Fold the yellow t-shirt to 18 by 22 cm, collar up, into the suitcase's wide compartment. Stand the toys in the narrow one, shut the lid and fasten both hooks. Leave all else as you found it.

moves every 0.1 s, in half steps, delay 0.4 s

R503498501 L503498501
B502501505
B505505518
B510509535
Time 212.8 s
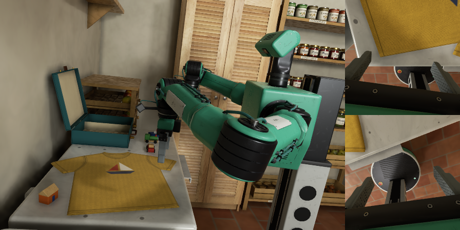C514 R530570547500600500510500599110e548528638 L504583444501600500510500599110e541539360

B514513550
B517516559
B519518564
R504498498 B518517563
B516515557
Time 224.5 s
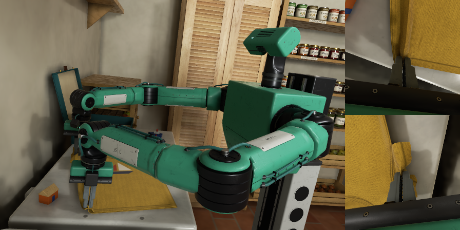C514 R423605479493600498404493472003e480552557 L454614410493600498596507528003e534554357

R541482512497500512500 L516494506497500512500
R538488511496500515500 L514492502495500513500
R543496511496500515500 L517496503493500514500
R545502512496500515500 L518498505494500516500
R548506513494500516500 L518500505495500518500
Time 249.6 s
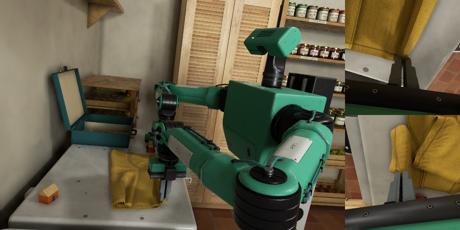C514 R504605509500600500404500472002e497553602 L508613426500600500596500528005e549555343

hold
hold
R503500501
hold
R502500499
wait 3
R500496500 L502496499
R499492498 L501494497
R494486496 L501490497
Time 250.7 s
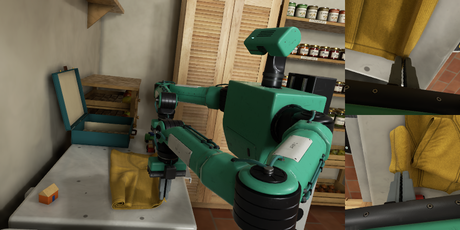C514 R504604508500600500404500472002e497552601 L507612426500600500596500528005e548555343

R489478494 L500486496
R485472492 L499482494
R481466489 L501478493
R481462487 L500474491
R479456488 L498468492
R478452486 L498464492
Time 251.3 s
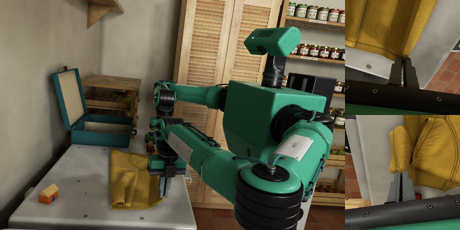C514 R501600508500600500404500471002e496551600 L507610425500600500596500528005e549554343

R476448487e491470485 L501462493e502492499
R479444488 L501460493e503480496
R481440487498502501500 L501456493e503472496
R483440488 L501454493e501474497
R485440492 L500454496
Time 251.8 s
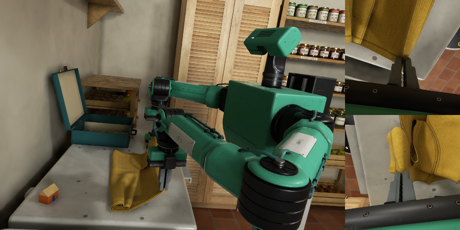C514 R495589504500600500404501471002e494546596 L506602423500600500596500528005e550550341

R488440493 L501452497
R492438493e498456486 L501450497
R498438496e504446494 L503448496
R502438499e506450495 L504446500
R503438501e509448496 L507446501
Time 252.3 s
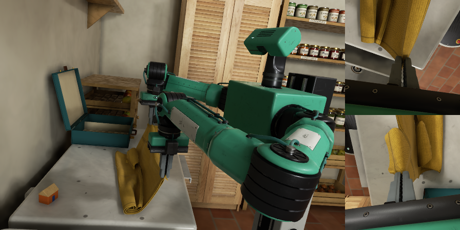C514 R489571501500600500404500472002e491536592 L506588421500600500596500528005e551543341

R505436502e512446497 L510444502
R512434501e514446496 L514440502
R514434502e518442496 L519438502
R517434503e516452497 L523438502e513446500
R519434502e518452496 L527436505e518438500
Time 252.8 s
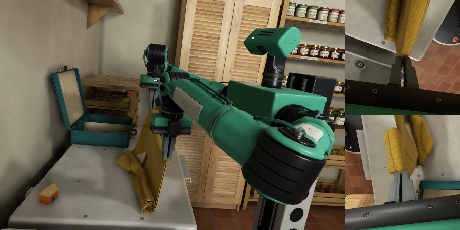C514 R489554500500600500404500472002e494521591 L507573421500600500596500528005e551536341

R520434504e523446498 L529434506e512454503
R522434505e521452497 L531436505e515452504
R524436504e526452499 L531438505e521444503
R524440504e528452498 L534438506e518454505
R525440506e521464497 L534440506e511466506
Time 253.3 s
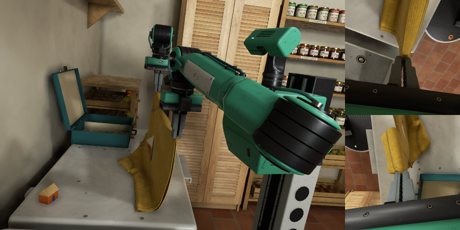C514 R492537501500600500404500473002e498509590 L512557422500600500596500528005e553525342

R525442506e513474494 L532444507e519458507
R526446508e518472496 L531446510e526450508
R531448510e530460503 L534448511e519458509
R535448513e531464505 L537450513
R536450516e525476506 L540452514
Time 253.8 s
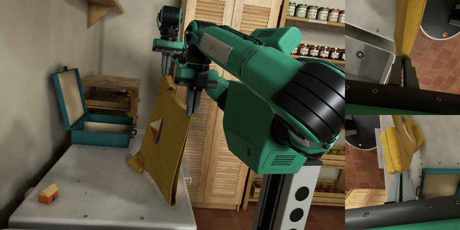C514 R498520502500600500404500473002e505496590 L520540424500600501596500528005e558512343

R537456518e519484507 L539458517
R537458518e519486507 L537458518
R538462520e517488508 L537462518
R538466520e517488508 L535466519
R534470517 L532470516
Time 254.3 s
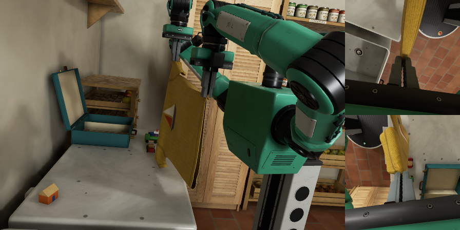C514 R507506505500600500404500473002e513487591 L530527427500600501596500528005e563501345

R531474514 L528474513
R525480510 L523480511
R520484510 L519484509
R515488508 L514488507
R511492504 L509494505
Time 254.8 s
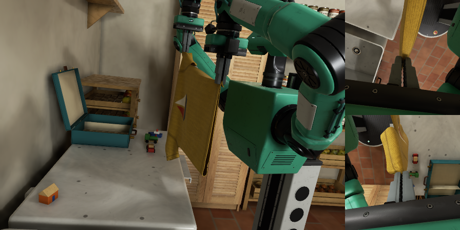C514 R516497510500600500404500473002e518483594 L539517432500600501596500528005e565493348

L505498502
hold
hold
hold
hold
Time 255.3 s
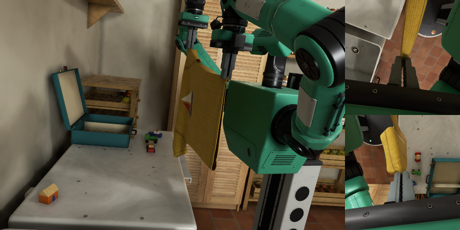C514 R520494512500600500404500473002e520482595 L542514434500600501596500528005e566491350

L505498502
L505498502498500501500
hold
hold
L502500499
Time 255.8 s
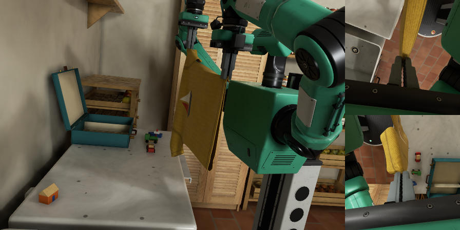C514 R520494512500600500404500473002e520482595 L542514434500600501596499528005e566491350

hold
hold
hold
hold
hold
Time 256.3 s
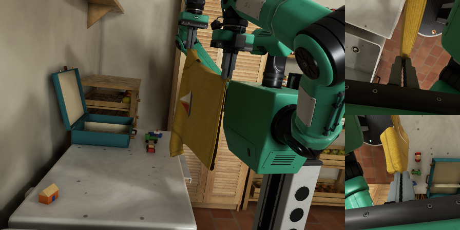C514 R520494512500600500404500473002e520482595 L542514434500600500596500528005e566490350

hold
hold
hold
hold
hold
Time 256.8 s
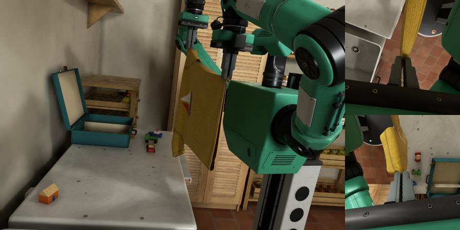C514 R520494512500600500404500473002e520482595 L542514434500600500596500528005e566490350

hold
hold
hold
hold
hold
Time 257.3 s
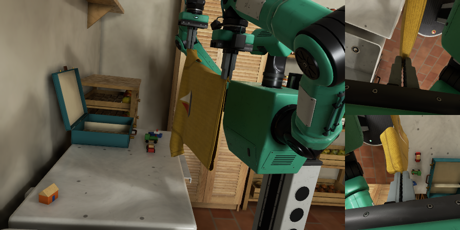C514 R520494512500600500404500473002e520482595 L542514434500600500596500528005e566490350

hold
hold
hold
hold
hold
hold
